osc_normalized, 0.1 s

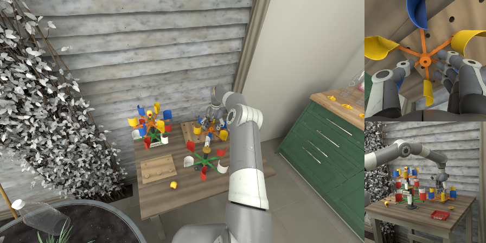R 794 -91 76, -1 0 -100, 45 89 0, 52, tips 0 -39 176, 30 36 178, 0 37 178, -30 36 178. Base. Camera 24 153 841, 74 -3 -68, -4 -100 0

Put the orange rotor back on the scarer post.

[0.000, 0.000, -0.037, 0.000, 0.000, 0.000, 0.32, 0.000, 0.000, 0.000, 0.000, 0.000, 0.000, 0.000, 0.000, 0.000, 0.000, 0.000, 0.000, 0.000, 0.000, 0.000]
